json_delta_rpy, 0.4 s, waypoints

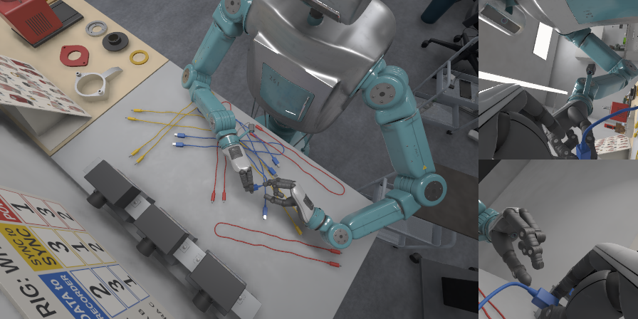R 483 109 128, 31 64 -70, 45 55 70, 1, tips 15 36 124, 16 59 126, 7 45 63. L 461 159 143, 39 -84 -39, 45 54 -71, 15, tips 15 -26 124, 15 -67 125, 6 -44 74. Base. Camera 659 174 809, -31 -20 -93, -62 78 4

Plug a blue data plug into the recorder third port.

{"right": {"position": {"x": 0.4, "y": -0.1, "z": -0.2}, "grip": 0.00, "thumb": {"thumb_x": 5.8, "thumb_y": 37.2, "thumb_z": -20.7}, "index": {"index_x": 7.7, "index_y": -38.1, "index_z": -22.9}, "middle": {"middle_x": 0.0, "middle_y": 0.0, "middle_z": -0.1}}, "left": {"position": {"x": 14.7, "y": -33.7, "z": -15.4}, "rotation": {"roll": 0.4, "pitch": 1.4, "yaw": -0.7}, "thumb": {"thumb_x": 0.1, "thumb_y": 0.1, "thumb_z": 0.0}, "index": {"index_x": -0.1, "index_y": -0.2, "index_z": 0.0}}}
